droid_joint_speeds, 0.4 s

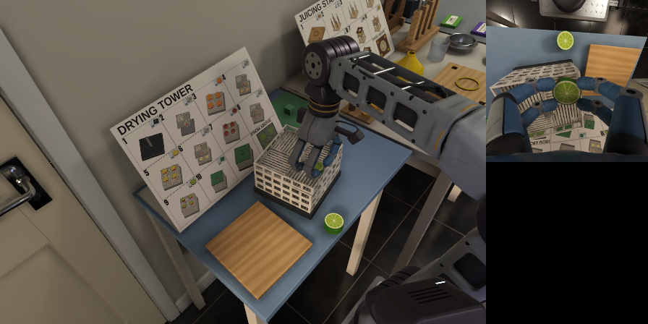R joints 16 -15 108 8 90 -110, 591 -48 948, -2 14 -99, -7 99 15, 28, tips 18 -23 130, 18 21 130, -18 22 130, -18 -22 131. Torso joints 80. Camera 301 393 1538, 52 -44 -73, -71 -70 -9

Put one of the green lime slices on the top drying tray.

[0.04, 0.12, 0.09, 0.08, -0.17, -0.04, 0.89, 0.000, 0.000, 0.000, 0.000, 0.000, 0.000, 0.000, 0.000, 0.000, 0.000, 0.000, 0.000, 0.000]
